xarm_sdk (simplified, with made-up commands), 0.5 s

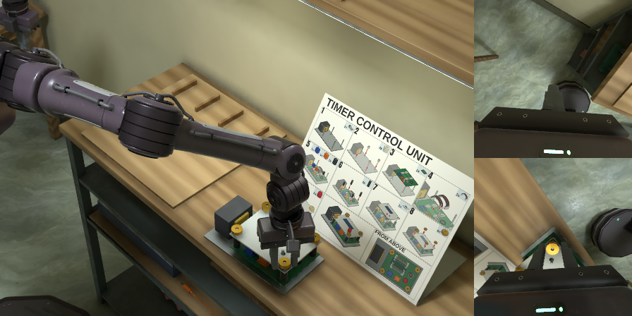R 206 -707 86, 1 0 -100, -60 80 -1, 32. L 553 248 135, 0 0 -100, 0 -100 0, 0. Base. Camera -771 -1091 1307, 67 34 -66, 45 -89 0
right.set_servo_cartesian([205.7, -706.7, 86.0, -179.5, 0.2, -143.0])
right.set_gripper_position(244)
left.set_servo_cartesian([553.3, 248.2, 135.3, -180.0, -0.1, -0.1])
left.set_gripper_position(0)
base.move(0.0, 0.0, 0.0)

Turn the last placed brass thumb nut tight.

right.set_servo_cartesian([205.9, -707.1, 86.5, -179.8, 0.2, -135.1])
right.set_gripper_position(0)
left.set_servo_cartesian([553.4, 248.4, 135.4, -179.9, -0.1, -0.1])
left.set_gripper_position(1)
